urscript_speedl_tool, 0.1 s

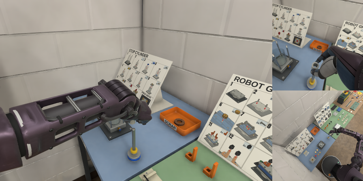R -13 308 425, -27 88 40, 84 0 55, 8, tips 13 24 104, 13 52 105, 6 38 53, -9 35 47, -18 35 43. Base. Camera 1328, 0 44 90, 100 1 0

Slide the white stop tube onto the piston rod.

speedl(in_tool([-0.018, 0.001, 0.017, 0.00, 0.00, 0.00]), a=5)
rq_move(255)
set_thumb([0.000, 0.000, 0.000])
set_index([0.000, 0.000, 0.000])
set_middle([0.000, 0.000, 0.000])
set_ring([0.000, 0.000, 0.000])
set_little([0.000, 0.000, 0.000])
set_base([0.000, 0.000, 0.00])
